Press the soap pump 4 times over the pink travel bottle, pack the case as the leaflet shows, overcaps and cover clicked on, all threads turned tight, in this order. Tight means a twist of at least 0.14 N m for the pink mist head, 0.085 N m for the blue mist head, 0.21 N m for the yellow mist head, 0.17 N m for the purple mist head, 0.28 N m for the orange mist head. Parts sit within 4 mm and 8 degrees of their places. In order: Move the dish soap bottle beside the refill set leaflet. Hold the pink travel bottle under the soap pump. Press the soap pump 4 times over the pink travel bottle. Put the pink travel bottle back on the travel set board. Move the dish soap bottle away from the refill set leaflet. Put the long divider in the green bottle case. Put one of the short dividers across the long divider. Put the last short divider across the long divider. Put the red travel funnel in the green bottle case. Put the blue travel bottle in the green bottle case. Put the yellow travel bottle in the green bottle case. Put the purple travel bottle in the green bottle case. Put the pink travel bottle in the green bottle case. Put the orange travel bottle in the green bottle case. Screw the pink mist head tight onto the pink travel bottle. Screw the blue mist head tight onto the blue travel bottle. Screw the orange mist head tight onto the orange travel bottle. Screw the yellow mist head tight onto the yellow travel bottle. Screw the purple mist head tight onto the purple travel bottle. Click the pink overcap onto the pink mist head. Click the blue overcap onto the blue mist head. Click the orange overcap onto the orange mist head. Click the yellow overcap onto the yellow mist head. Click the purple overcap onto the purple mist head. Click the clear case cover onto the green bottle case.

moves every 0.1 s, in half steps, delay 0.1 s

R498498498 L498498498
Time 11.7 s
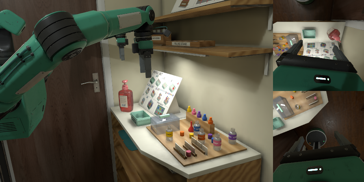C514 R506539466500600500516500401110e453498390 L474538602499600500484500599110e387499631

R491498496 L499490492
R478498496 L499480482
R469498492 L502468468
R459498491 L504458458
R461498491 L503460460
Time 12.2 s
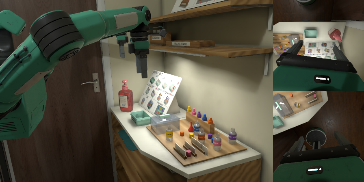C514 R500539466501600500516500401110e451498386 L475532597499600500484500599110e389496628

R471498493 L501470470
R482500497 L501484484
L499494494
hold
hold
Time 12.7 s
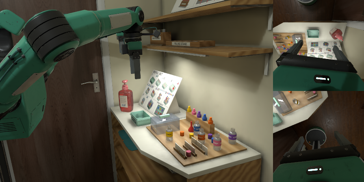C514 R497539465500600500516500401110e450498384 L476528593499600500484500599110e391494625

hold
hold
L496496497
R496496497 L496496497
L496496497
hold
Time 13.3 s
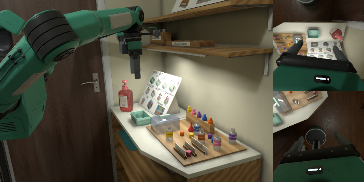C514 R496539465500600500516500401110e450498384 L476528592499600500484500599110e391494625

L496498497
hold
B500500501
B503497508
B508493520
B514488532
B518484543
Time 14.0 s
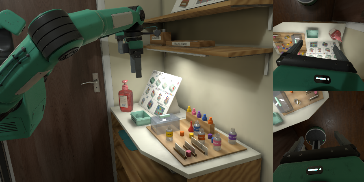C514 R499538469501600500520500402110e459498388 L473528596499600500480500598110e387494625

B523481554
B526479563
B529477569
B531475573
B531475574
